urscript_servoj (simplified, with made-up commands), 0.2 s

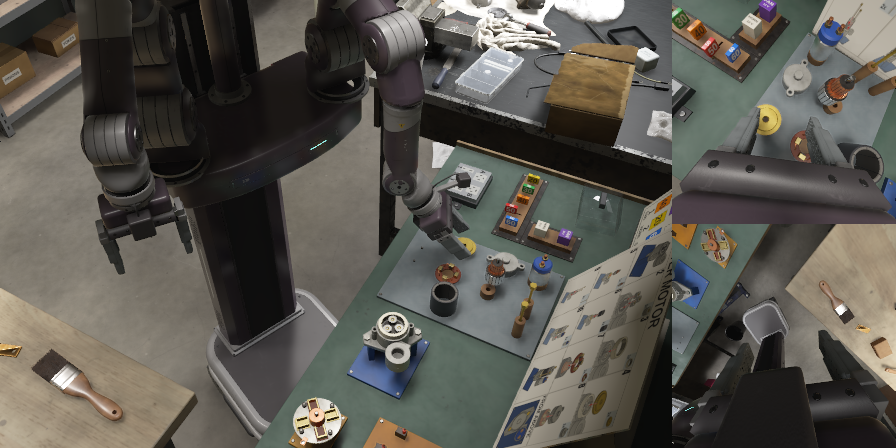R joints 33 -1 4 128 0 49 -17, 283 -332 355, 0 0 -100, -26 -97 0, 94. L joints -8 17 79 83 -125 37 0, 389 256 64, 41 44 -79, 74 -68 0, 65. Torso joints 846. Base. Camera 1002 -486 1119, -56 39 -73, 60 80 -4
right: servoj([0.5698, -0.0243, 0.0633, 2.2412, -0.0022, 0.8629, -0.3040])
right: rq_move(0)
left: servoj([-0.1323, 0.2981, 1.3866, 1.4458, -2.1770, 0.6473, -0.0076])
left: rq_move(80)
set_torso([0.846])
set_base([0.000, 0.000, 0.0000])

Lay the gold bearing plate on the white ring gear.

right: servoj([0.5696, -0.0244, 0.0635, 2.2414, -0.0034, 0.8624, -0.3030])
left: servoj([-0.0548, 0.3381, 1.4370, 1.3863, -2.2460, 0.6737, 0.0369])
set_base([0.000, 0.000, -0.0001])
